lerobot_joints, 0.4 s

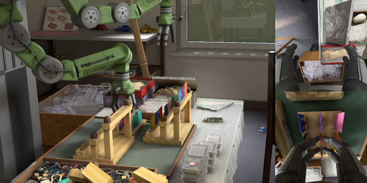R joints -50 3 25 72 137 124 5, 355 132 75, 0 0 -100, -100 -3 0, 4, tips 18 -10 147, 18 11 147, -18 11 147, -18 -10 147. L joints 57 31 49 31 123 145 155, 383 668 294, 0 0 -100, 0 -100 0, 126, tips 18 74 147, 18 -74 147, -18 -74 147, -18 74 147. Torso joints 742. Base. Camera 980 -1340 621, -34 90 -27, 94 35 -3
{"right_j1.pos": -50.2, "right_j2.pos": 2.9, "right_j3.pos": 25.5, "right_j4.pos": 71.6, "right_j5.pos": 136.6, "right_j6.pos": 124.1, "right_j7.pos": 5.0, "right_grip.pos": 3, "right_thumb_x.pos": 18.2, "right_thumb_y.pos": -9.5, "right_thumb_z.pos": 147.0, "right_index_x.pos": 18.4, "right_index_y.pos": 10.5, "right_index_z.pos": 146.6, "right_middle_x.pos": -18.4, "right_middle_y.pos": 10.5, "right_middle_z.pos": 146.7, "right_ring_x.pos": -18.4, "right_ring_y.pos": -10.5, "right_ring_z.pos": 146.6, "left_j1.pos": 57.2, "left_j2.pos": 31.4, "left_j3.pos": 48.6, "left_j4.pos": 31.2, "left_j5.pos": 122.5, "left_j6.pos": 144.6, "left_j7.pos": 155.3, "left_grip.pos": 100, "left_thumb_x.pos": 18.4, "left_thumb_y.pos": 74.0, "left_thumb_z.pos": 146.6, "left_index_x.pos": 18.4, "left_index_y.pos": -74.1, "left_index_z.pos": 146.5, "left_middle_x.pos": -18.4, "left_middle_y.pos": -74.1, "left_middle_z.pos": 146.5, "left_ring_x.pos": -18.4, "left_ring_y.pos": 74.1, "left_ring_z.pos": 146.5, "t1.pos": 742.1, "forward.pos": 0.0, "left.pos": 0.0, "turn_left.pos": 0.0}

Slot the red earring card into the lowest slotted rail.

{"right_j1.pos": -49.7, "right_j2.pos": 3.4, "right_j3.pos": 25.7, "right_j4.pos": 71.2, "right_j5.pos": 136.4, "right_j6.pos": 124.5, "right_j7.pos": 4.3, "right_grip.pos": 0, "right_thumb_x.pos": 18.2, "right_thumb_y.pos": -3.5, "right_thumb_z.pos": 146.3, "right_index_x.pos": 18.4, "right_index_y.pos": 4.6, "right_index_z.pos": 146.5, "right_middle_x.pos": -18.4, "right_middle_y.pos": 4.5, "right_middle_z.pos": 146.7, "right_ring_x.pos": -18.4, "right_ring_y.pos": -4.5, "right_ring_z.pos": 146.5, "left_j1.pos": 57.2, "left_j2.pos": 31.3, "left_j3.pos": 48.6, "left_j4.pos": 31.3, "left_j5.pos": 122.5, "left_j6.pos": 144.6, "left_j7.pos": 155.3, "left_grip.pos": 100, "left_thumb_x.pos": 18.4, "left_thumb_y.pos": 74.0, "left_thumb_z.pos": 146.6, "left_index_x.pos": 18.4, "left_index_y.pos": -74.1, "left_index_z.pos": 146.5, "left_middle_x.pos": -18.4, "left_middle_y.pos": -74.1, "left_middle_z.pos": 146.5, "left_ring_x.pos": -18.4, "left_ring_y.pos": 74.1, "left_ring_z.pos": 146.5, "t1.pos": 742.1, "forward.pos": 0.0, "left.pos": 0.0, "turn_left.pos": 0.0}
